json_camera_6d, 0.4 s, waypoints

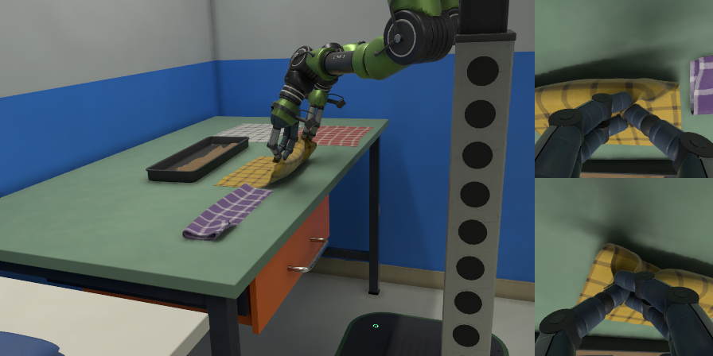R 120 -131 1557, -25 95 18, 11 21 -97, 0, tips 0 -3 144, 12 0 146, -12 6 147. L 36 -65 1352, -9 84 54, -64 36 -68, 0, tips 0 10 145, 12 -2 147, -12 -2 146. Base. Camera 1204, -5 -96 -28
{"right": {"position": [0.120, -0.131, 1.557], "rotation": [0.962, 0.224, 0.159, 0.112, 0.208, -0.972], "gripper": 0.000, "thumb": [0.000, -0.003, 0.144], "index": [0.012, 0.000, 0.146], "middle": [-0.012, 0.006, 0.147]}, "left": {"position": [0.036, -0.065, 1.352], "rotation": [0.762, 0.408, -0.503, -0.641, 0.362, -0.677], "gripper": 0.000, "thumb": [0.000, 0.010, 0.145], "index": [0.012, -0.002, 0.147], "middle": [-0.012, -0.002, 0.146]}, "base": [0.000, 0.000, 0.000]}

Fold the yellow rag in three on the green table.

{"right": {"position": [0.120, -0.131, 1.557], "rotation": [0.962, 0.224, 0.159, 0.112, 0.209, -0.972], "gripper": 0.000, "thumb": [0.000, 0.009, 0.137], "index": [0.012, -0.010, 0.140], "middle": [-0.012, -0.007, 0.141]}, "left": {"position": [0.036, -0.065, 1.352], "rotation": [0.761, 0.410, -0.503, -0.642, 0.361, -0.677], "gripper": 0.000, "thumb": [0.000, -0.005, 0.138], "index": [0.012, 0.011, 0.141], "middle": [-0.012, 0.007, 0.142]}, "base": [0.000, 0.000, 0.000]}
